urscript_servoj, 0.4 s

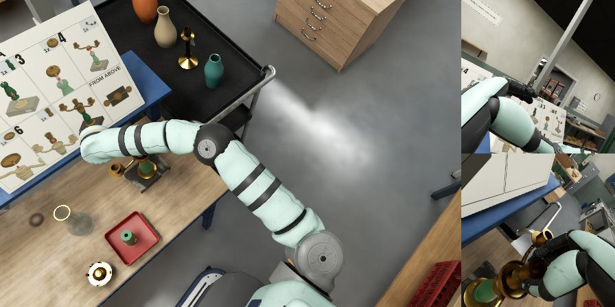R joints 103 33 -116 59 136 -113 173, 573 -234 1081, 0 0 -100, -12 -99 0, 17, tips 12 25 104, 20 56 105, 5 54 105. L joints 34 69 8 111 132 -47 64, 432 229 1434, -3 -100 -6, -96 4 -27, 81, tips 13 10 103, 18 -89 104, 3 -89 105. Torso joints 355. Base. Camera 188 -22 1952, 17 -39 -91, -80 -59 11
servoj([1.7988, 0.5741, -2.0238, 1.0328, 2.3773, -1.9652, 3.0224]) # right
rq_move(200) # right
set_thumb([0.012, 0.025, 0.104]) # right
set_index([0.020, 0.056, 0.105]) # right
set_middle([0.005, 0.054, 0.105]) # right
servoj([0.6001, 1.2001, 0.1418, 1.9449, 2.3074, -0.8196, 1.1252]) # left
rq_move(0) # left
set_thumb([0.013, 0.010, 0.103]) # left
set_index([0.018, -0.089, 0.104]) # left
set_middle([0.003, -0.089, 0.105]) # left
set_torso([0.355])
set_base([0.000, 0.000, 0.0000])

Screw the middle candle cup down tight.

servoj([1.8014, 0.5877, -2.0119, 1.0596, 2.3380, -1.9478, 2.9866]) # right
rq_move(203) # right
set_index([0.020, 0.057, 0.105]) # right
set_middle([0.005, 0.055, 0.105]) # right
servoj([0.5990, 1.1993, 0.1432, 1.9436, 2.3090, -0.8212, 1.1237]) # left
set_base([0.000, 0.000, 0.0002])
